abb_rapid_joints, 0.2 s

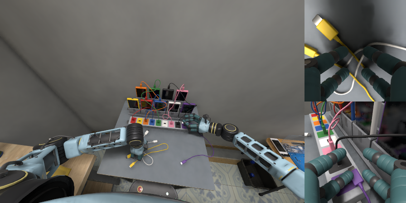R joints 18 57 -47 92 140 -35 -7, 490 -158 66, 41 85 -34, 90 -43 0, 22, tips 19 -20 131, 19 18 131, -19 18 131, -19 -10 127. L joints 29 39 -68 127 41 -98 -117, 290 98 20, 0 0 -100, 98 -20 0, 20, tips 19 18 131, 19 -18 131, -19 -17 131, -19 18 131. Torso joints 745. Base. Camera 128 9 623, 66 8 -74, 13 -99 0
T_ROB_R: MoveAbsJ [18.3,56.6,-46.9,92.1,139.5,-34.7,-7.2], vmax, fine, tool0;
T_ROB_R: g_MoveTo 22.3;
T_ROB_R: Set_thumb [18.6,-20.0,131.1];
T_ROB_R: Set_index [18.6,18.5,130.6];
T_ROB_R: Set_middle [-18.6,18.4,130.9];
T_ROB_R: Set_ring [-18.6,-10.3,127.4];
T_ROB_L: MoveAbsJ [29.3,38.8,-68.3,126.7,41.5,-98.2,-116.7], vmax, fine, tool0;
T_ROB_L: g_MoveTo 19.5;
T_ROB_L: Set_thumb [19.0,18.1,130.5];
T_ROB_L: Set_index [18.6,-17.6,130.8];
T_ROB_L: Set_middle [-18.6,-16.7,131.2];
T_ROB_L: Set_ring [-18.6,17.5,130.9];
Set_torso [744.9];
Set_base [0.0,0.0,0.0];

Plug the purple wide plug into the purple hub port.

T_ROB_R: MoveAbsJ [20.6,55.8,-48.2,88.4,139.2,-42.1,-9.1], vmax, fine, tool0;
T_ROB_R: g_MoveTo 25.3;
T_ROB_R: Set_thumb [18.6,-20.9,131.4];
T_ROB_R: Set_index [18.6,20.9,131.2];
T_ROB_R: Set_middle [-18.6,22.6,131.3];
T_ROB_R: Set_ring [-18.6,-26.2,132.0];
T_ROB_L: MoveAbsJ [29.3,38.8,-68.4,126.7,41.3,-98.1,-116.7], vmax, fine, tool0;
T_ROB_L: g_MoveTo 19.4;
T_ROB_L: Set_thumb [18.5,17.6,130.9];
T_ROB_L: Set_middle [-18.6,-17.5,131.6];
T_ROB_L: Set_ring [-18.6,17.4,131.0];
